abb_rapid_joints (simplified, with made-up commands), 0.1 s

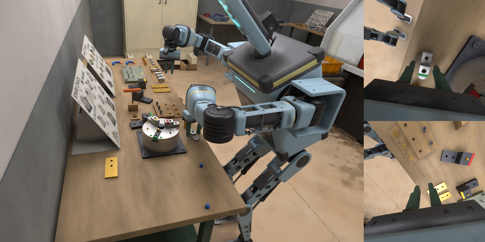R joints 114 84 -67 119 99 -106 -36, 384 -432 182, 0 -1 -100, 95 -31 0, 22. L joints 116 7 -98 110 -95 84 25, 356 -41 24, 0 1 -100, 98 19 0, 46. Torso joints 382. Base. Camera 714 813 661, -28 -80 -53, -96 28 8
T_ROB_R: MoveAbsJ [114.4,84.3,-67.1,119.5,98.6,-106.4,-35.8], v10, fine, tool0;
T_ROB_R: g_MoveTo 21.9;
T_ROB_L: MoveAbsJ [116.1,6.5,-98.1,110.3,-95.5,83.5,25.2], v10, fine, tool0;
T_ROB_L: g_MoveTo 45.9;
Set_torso [381.6];
Set_base [0.0,0.0,0.0];

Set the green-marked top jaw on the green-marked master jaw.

T_ROB_L: MoveAbsJ [115.9,6.9,-98.0,110.5,-95.5,83.2,25.0], v20, fine, tool0;
T_ROB_L: g_MoveTo 20.0;
